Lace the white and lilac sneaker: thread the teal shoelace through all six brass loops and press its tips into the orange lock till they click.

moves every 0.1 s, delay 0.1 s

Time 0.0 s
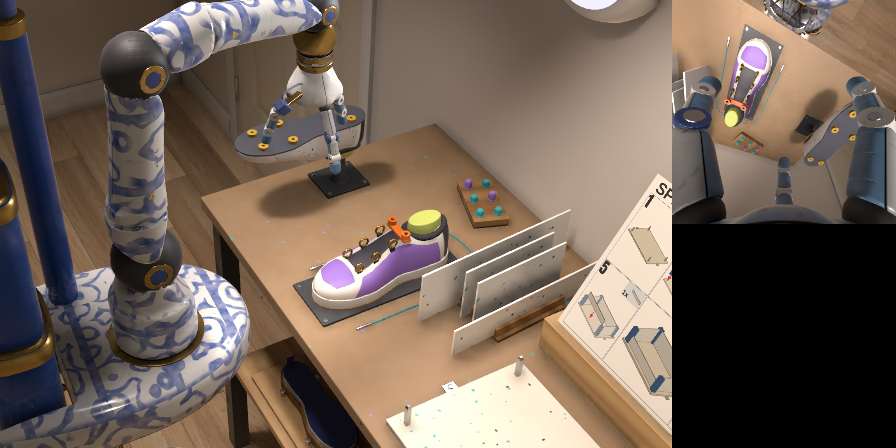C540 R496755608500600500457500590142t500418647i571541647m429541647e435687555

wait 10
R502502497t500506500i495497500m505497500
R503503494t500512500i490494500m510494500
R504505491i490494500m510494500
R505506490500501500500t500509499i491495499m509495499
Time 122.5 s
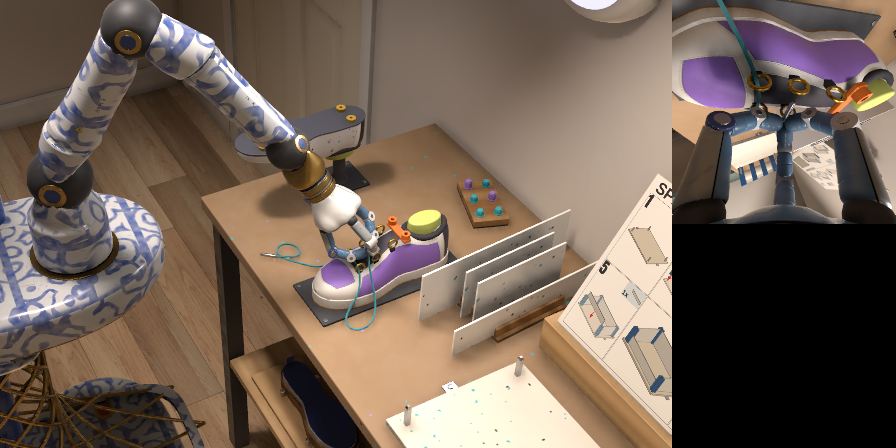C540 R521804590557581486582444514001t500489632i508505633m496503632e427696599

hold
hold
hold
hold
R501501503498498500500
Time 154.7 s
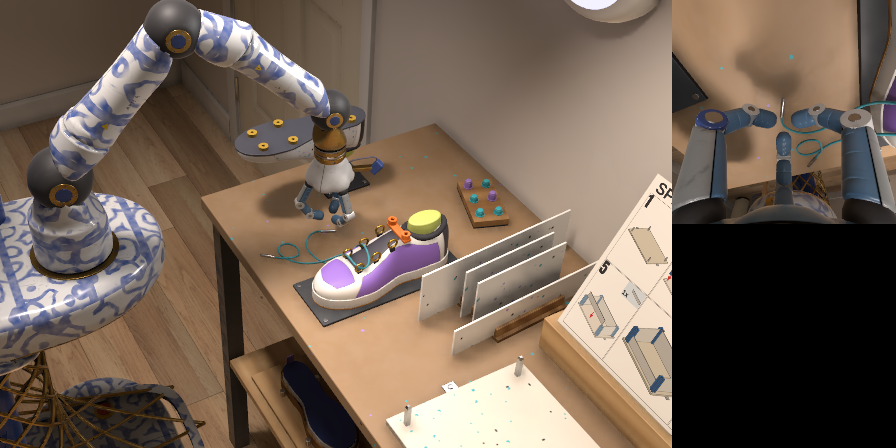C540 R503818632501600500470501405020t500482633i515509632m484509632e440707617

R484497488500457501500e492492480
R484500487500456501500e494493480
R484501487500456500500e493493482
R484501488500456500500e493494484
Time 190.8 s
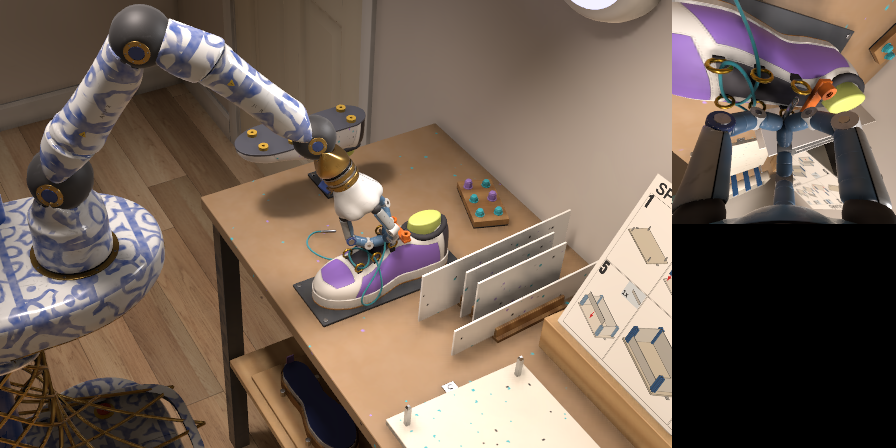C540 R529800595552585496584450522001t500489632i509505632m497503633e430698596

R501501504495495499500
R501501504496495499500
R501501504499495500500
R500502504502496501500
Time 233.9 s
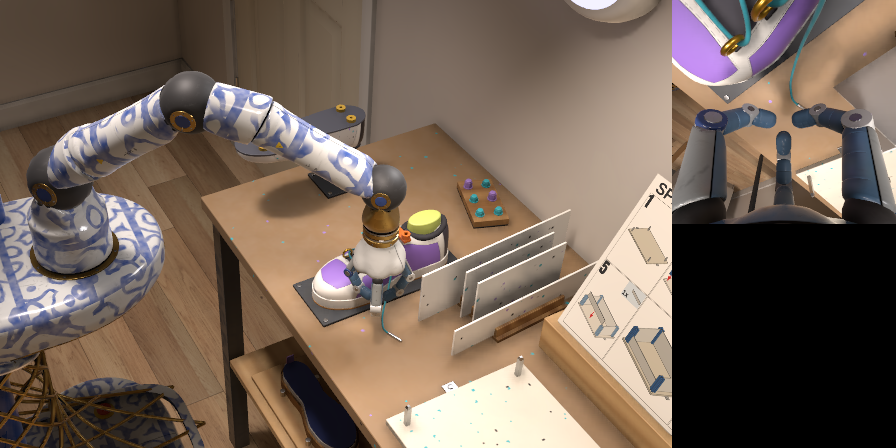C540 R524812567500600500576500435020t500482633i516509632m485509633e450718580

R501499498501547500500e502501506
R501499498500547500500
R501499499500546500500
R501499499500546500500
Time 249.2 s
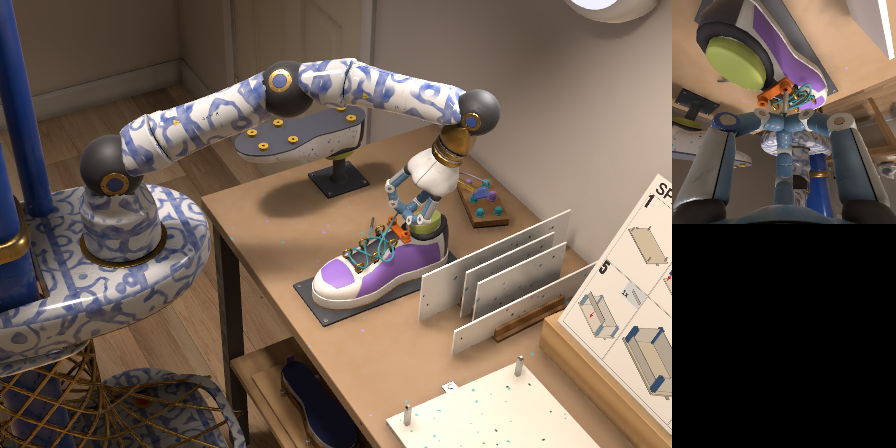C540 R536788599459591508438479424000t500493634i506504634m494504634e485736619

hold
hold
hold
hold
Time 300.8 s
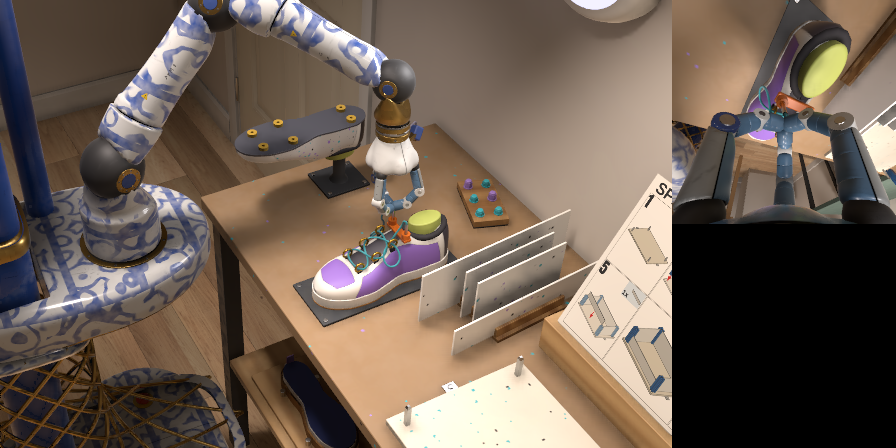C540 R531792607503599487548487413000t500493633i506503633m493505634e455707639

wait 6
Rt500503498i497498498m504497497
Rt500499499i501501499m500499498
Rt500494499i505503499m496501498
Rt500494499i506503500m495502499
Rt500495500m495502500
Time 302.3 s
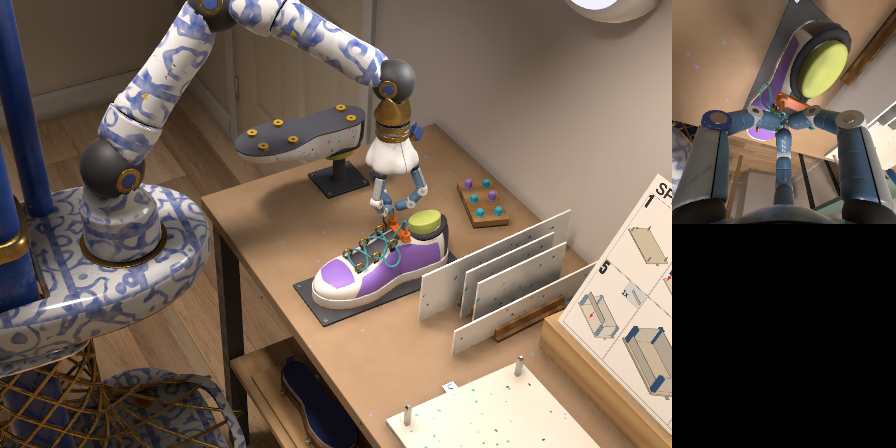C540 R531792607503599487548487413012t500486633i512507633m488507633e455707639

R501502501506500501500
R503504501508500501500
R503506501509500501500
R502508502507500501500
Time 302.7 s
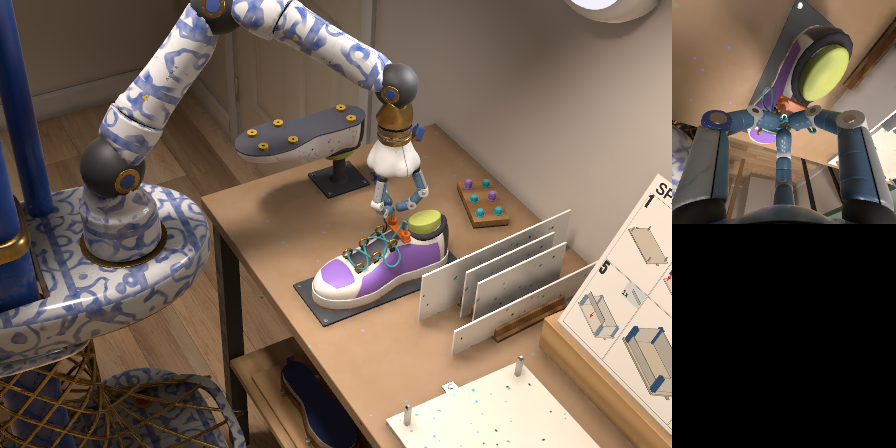C540 R531793607501600493548494412012t500486633i512507633m488507633e457707636

R501507501504500500500
R500504500
hold
hold
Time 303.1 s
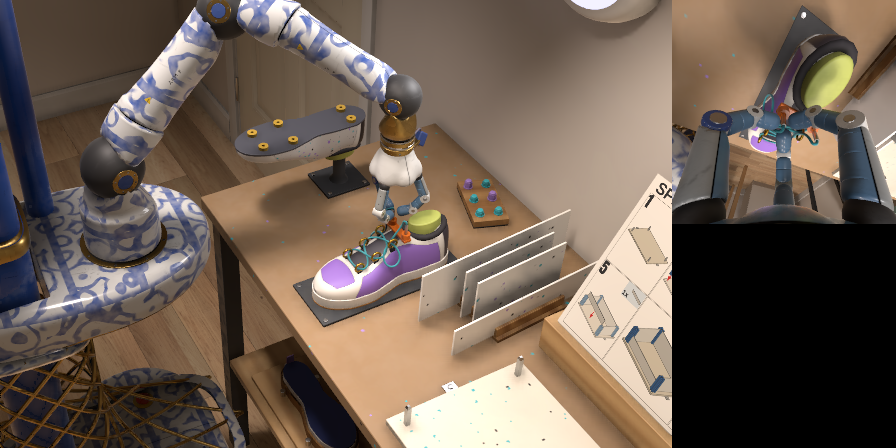C540 R532796608500600500548500412012t500486633i512507633m488507633e459708634

R500500500t500501500i499500500m501500500
Rt500505500i495497500m505498500
hold
Rt500505500m505497500
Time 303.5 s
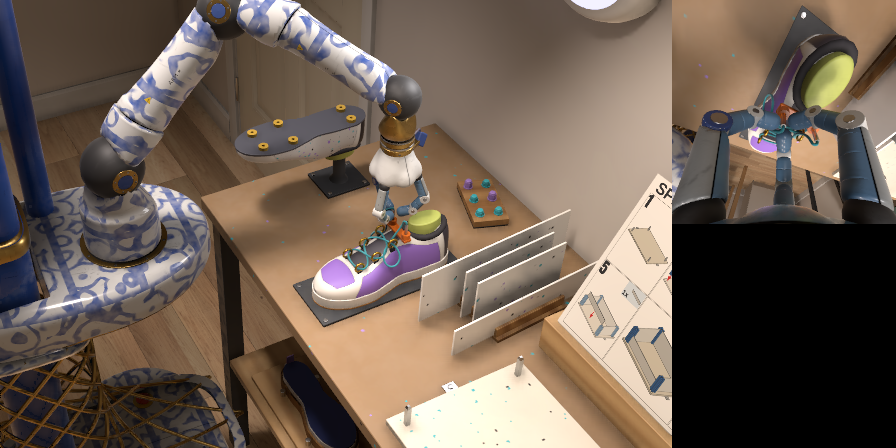C540 R532796608500600500548500412010t500487633i511507633m489507633e459708634

Rt500505500i495497500m505497500
Rt500503498i496497497m504497497
Rt500508494i488493491m511493491
Rt500513490i483490485m517490485
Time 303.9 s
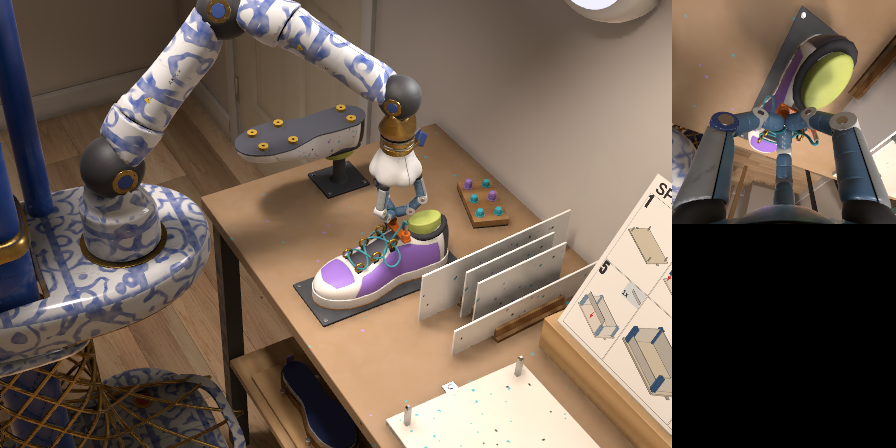C540 R532796608500600500548500412002t500491634i508505634m492505634e459708634

Rt500511492i486492488m514492488
Rt500510493i486492489
hold
hold
R500502500t500512492i484491487m515491487
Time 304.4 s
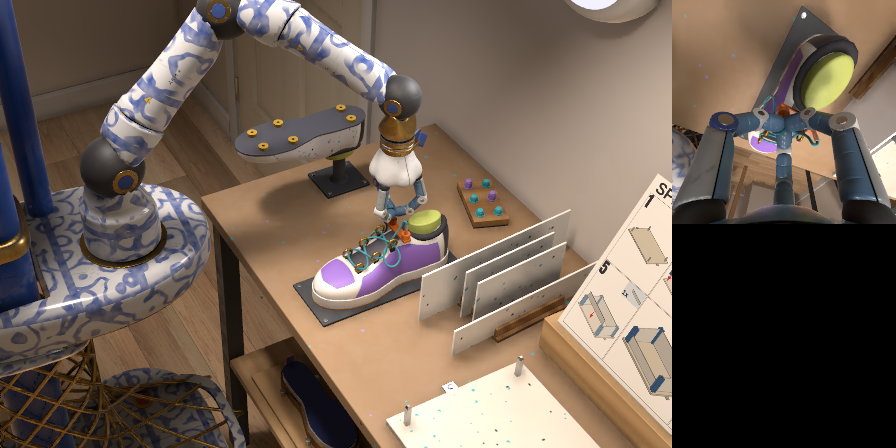C540 R532796608500600500548500412000t500492633i507504633m493504633e459708634

R500503500t500513490i482490484m517490484
R500503500t500514490i482489484
Rt500515488i480488481m519489481
Rt500517487i478487479m521487479
Rt500518485i476486476m523486476
hold
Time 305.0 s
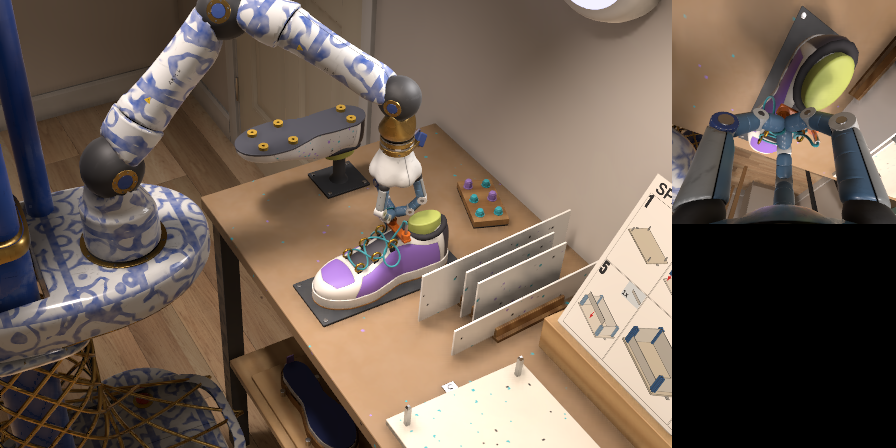C540 R532796608501600500548500412000t500492632i507505633m493504633e459708634

R500504500
hold
R500505500
hold
hold
hold
R500506500
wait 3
R500507500
hold
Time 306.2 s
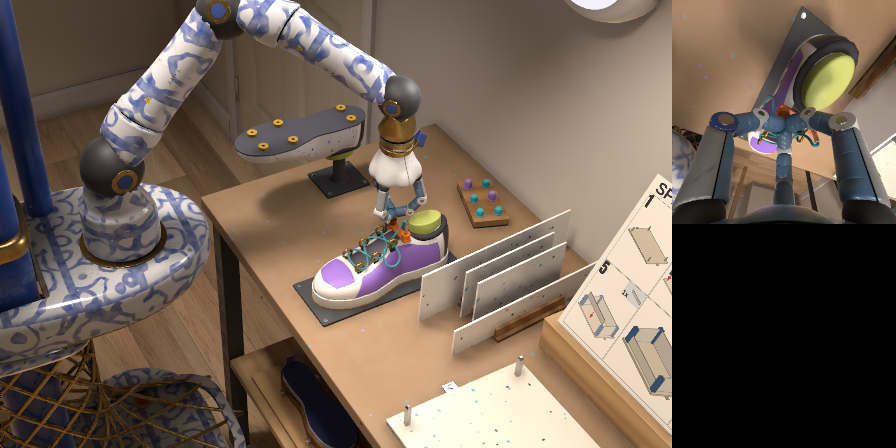C540 R532796608501600500548500412000t500492632i507505633m493504633e459708634

hold
hold
R500503499
R500500499t500518486i477486477m523487477
Rt500512490i483490484m517490484
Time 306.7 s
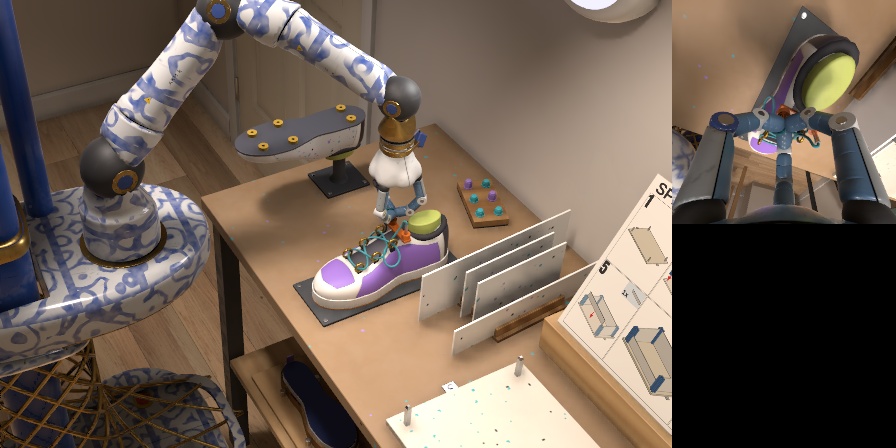C540 R532797608500600500548500412000t500492632i507505633m493504633e459708634

Rt500501496i495497494m504497494
Rt500493500i505503499m494503499
R500500500t500492500i507504500m492505500
Rt500492501i507505501m492505501
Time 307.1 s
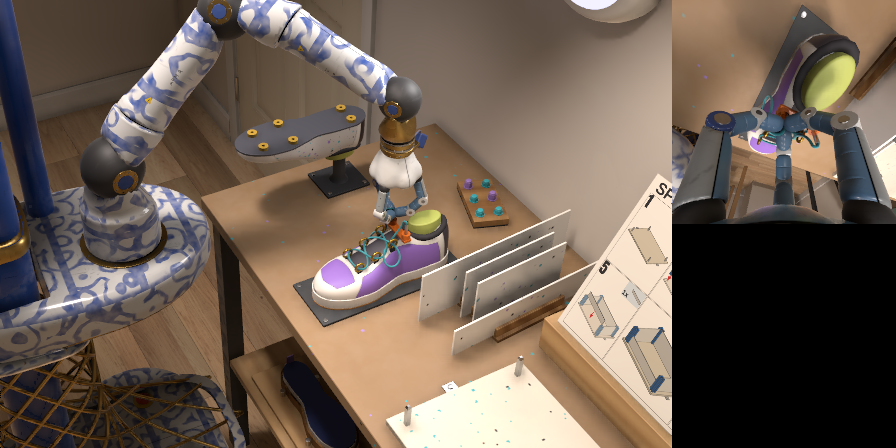C540 R532797608500600500548500412005t500489631i509505631m491505631e459708634

Rt500496501i505503501m495503501
Rt500499500i501501500m499501500
R500498500t500501500
R500491500
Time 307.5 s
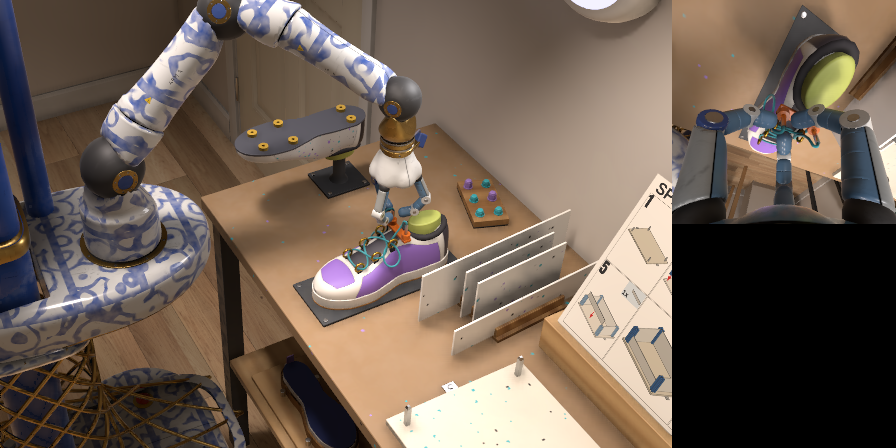C540 R532797608500600500548500412018t500483632i515509632m485509632e459708634

R500482500
R499478500
R500479500
R500487500
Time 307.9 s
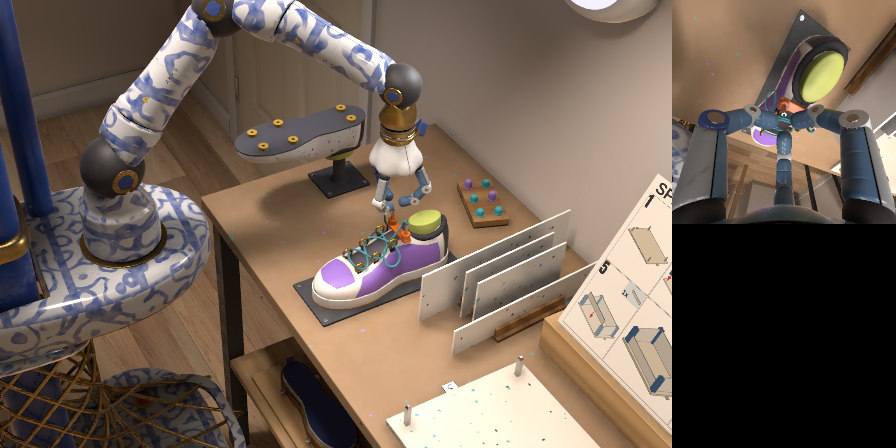C540 R532789608501600500548500412017t500484632i514508632m486509632e457706633

R500495500
hold
hold
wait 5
R500492500
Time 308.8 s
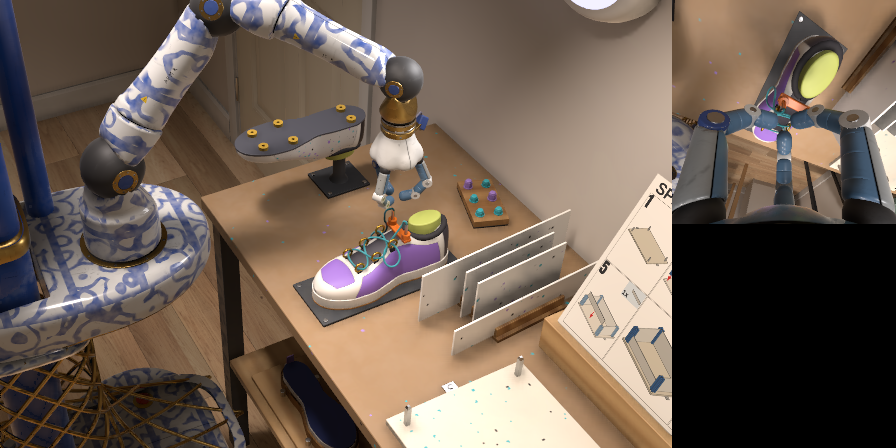C540 R532787608500600500548500412017t500484632i514508632m486509632e456706633

R500484500
R499480499
R500482499
R500489500
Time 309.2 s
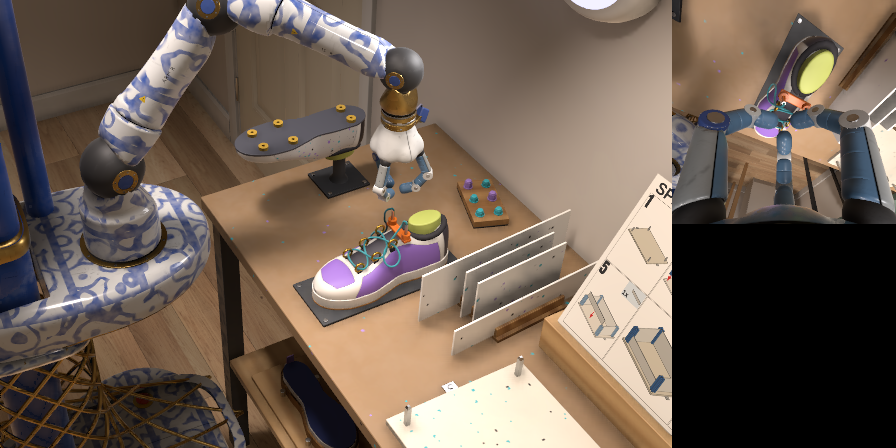C540 R532782608500600500548500412017t500484632i514508632m486509632e455704632

hold
hold
hold
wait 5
R494499497496500500500e495498507
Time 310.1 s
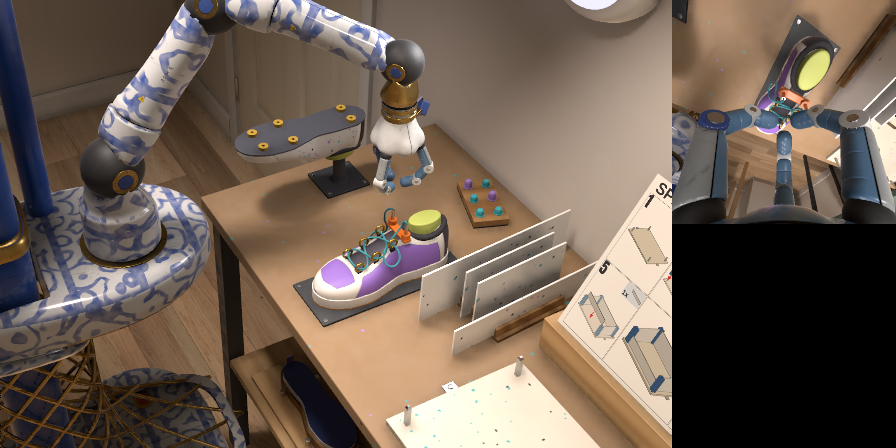C540 R532779608500600500548500412017t500484632i514508632m486509632e455704631

R488498494492500500500e488496511
R485497493490500500500
R486498493490500500500
R492499496493500500500
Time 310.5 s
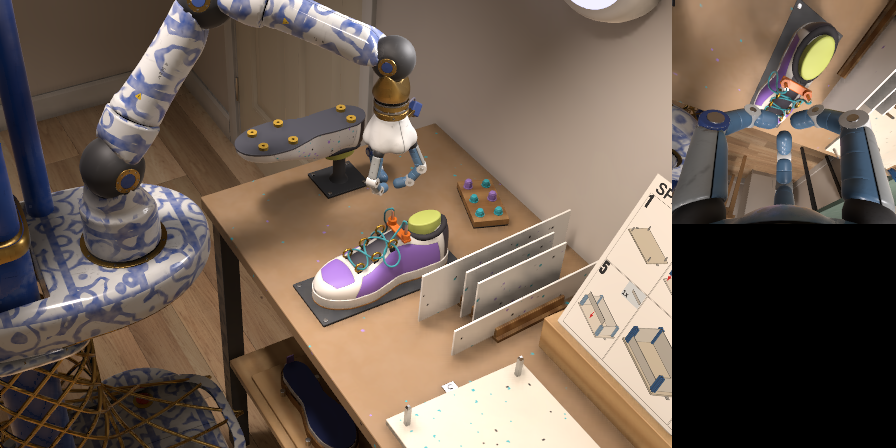C540 R528779606501600491548492412017t500484632i514508632m486509632e451702634

R497499499
R500500500
hold
hold
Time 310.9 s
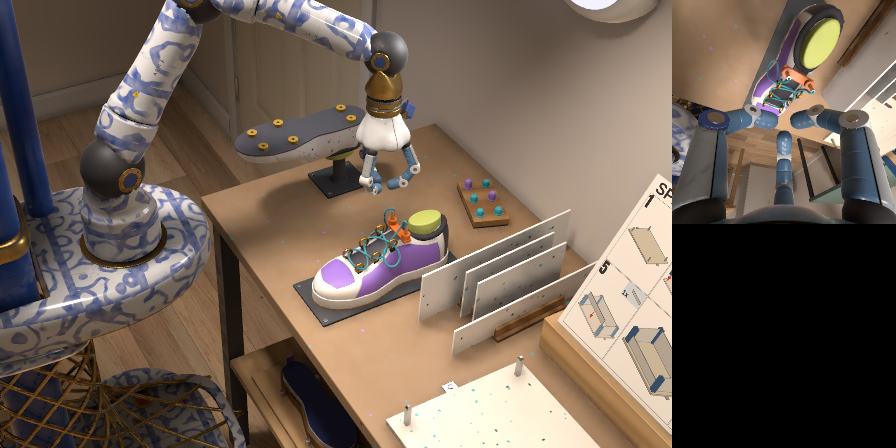C540 R526778604501599485548486413017t500484632i514508632m486509632e448702636

hold
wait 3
R505502496502491501500t500501500i499499500m501499500
R511504493504481502500t500504498i494496497m505497497
R516507489506474503500t500501499i499499499m501499499
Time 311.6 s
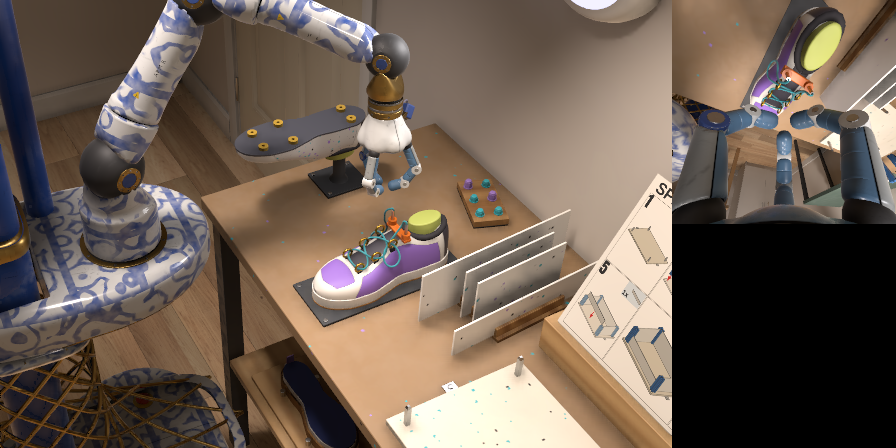C540 R527779603501599487555488417016t500484632i514508632m486508632e449702635

R517510489507470503500t500505497i494496496m506496496
R517513489507470502500t500499502i502501502m499501502
R515514490506473501500t500499502m499501502
R512513492504478500500
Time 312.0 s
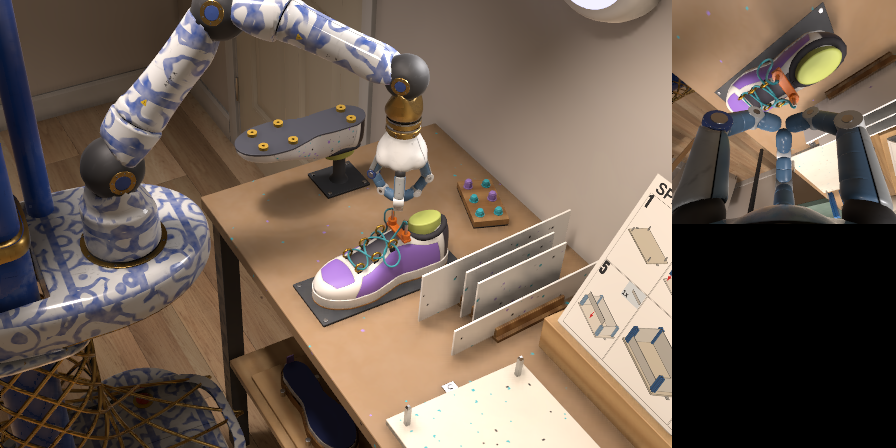C540 R534784600500600496584498446008t500487631i510506631m490506631e457705628

R509511494503484499500
R504507497502492499500
R501502499
hold
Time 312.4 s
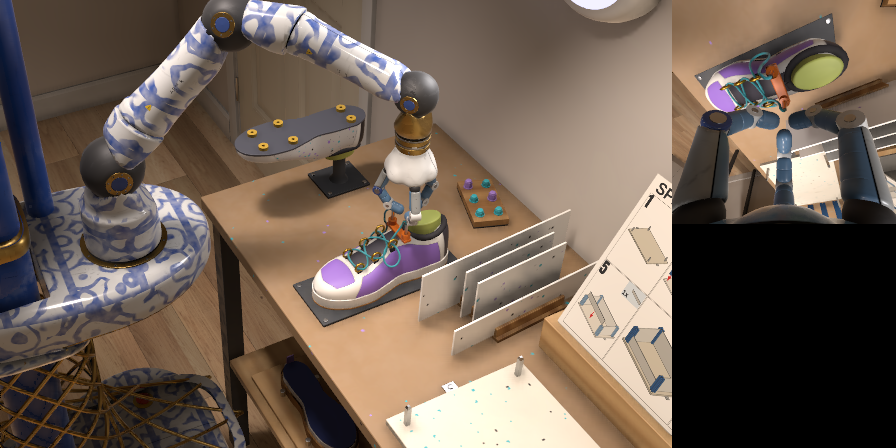C540 R537788598500600500593500463013t500486633i513507633m488507632e462707624

hold
hold
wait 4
R498491499t500494500i505503500m495503500
R494481500t500489500i509506500m490505500
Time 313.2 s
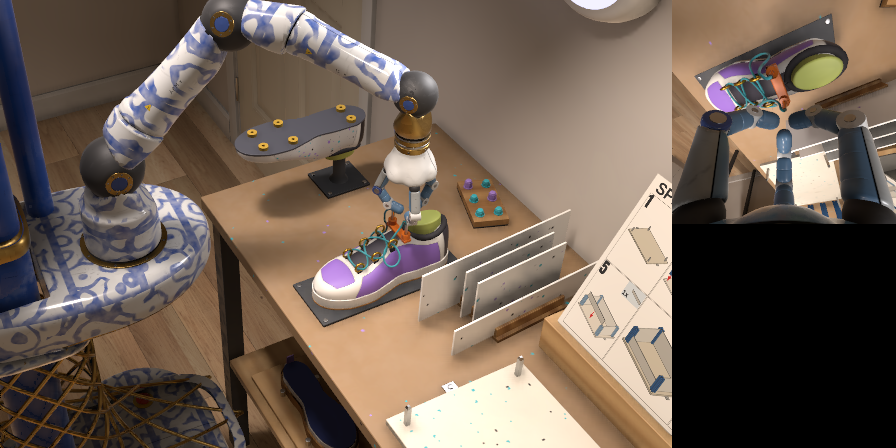C540 R537787598500600500593500463013t500486633i513507633m488507632e462707623

R490474505t500484501i514508500m486508500
R487473512t500484504i516509506m484509506
R484475520t500484509i517509512m483510512
R481478527t500487511i513507512m488507512
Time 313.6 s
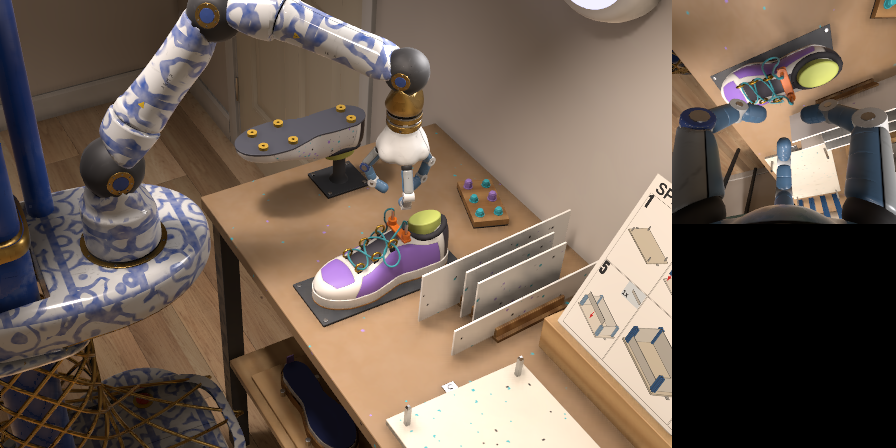C540 R533777601501600500593499463047t500468635i527516636m473516635e456703623

R479480533
R478482535m498501503e473487509
R478483535t500498502
R480484534t500499500
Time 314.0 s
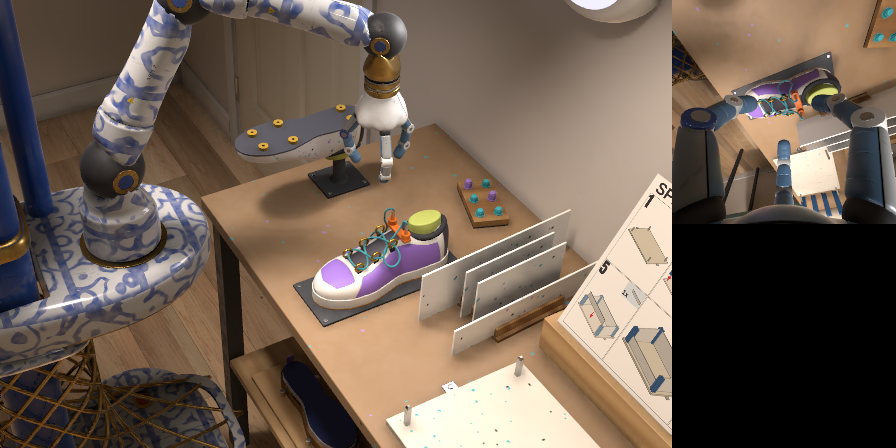C540 R524769614501600500593499463070t500458646i538521646m463521645e444696626

R483486529
R486489523
R492493513
hold
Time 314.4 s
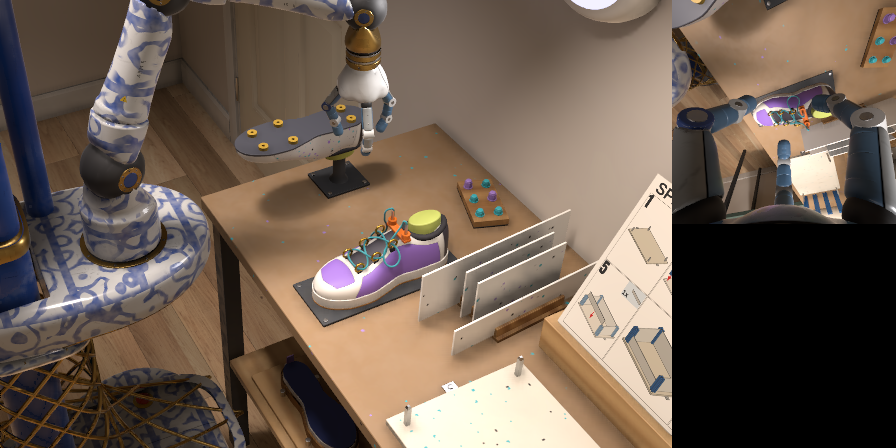C540 R517763625501600500593499463070t500457645i538521646m463521645e435693626

hold
hold
R504504494500507500500t500503497i497499497m502499497
R509507487500515500500t500507492i492496490m507496490
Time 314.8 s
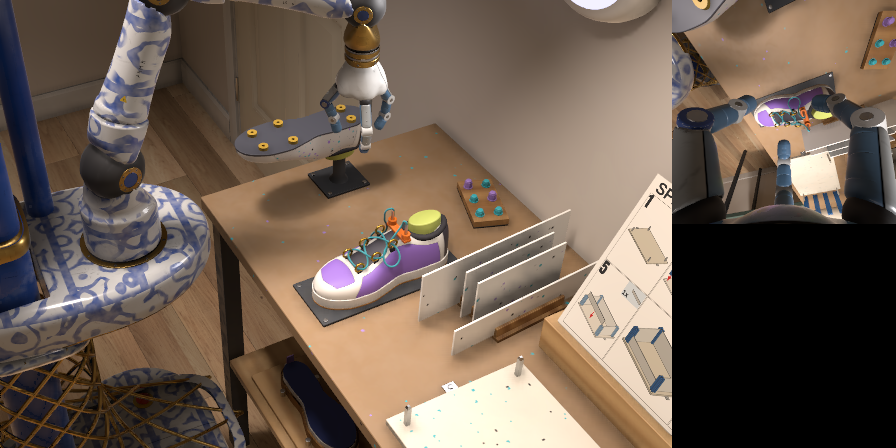C540 R517763625501600500593500462070t500457645i538521646m463521645e435693626

R514510481500522500500t500511488i490494487m510494487
R516512477501527500500t500511490i490495490m510494490
R518514474501529500500t500509494i491495495m509495495
R519515473500530500500t500505498i491495499m509495499
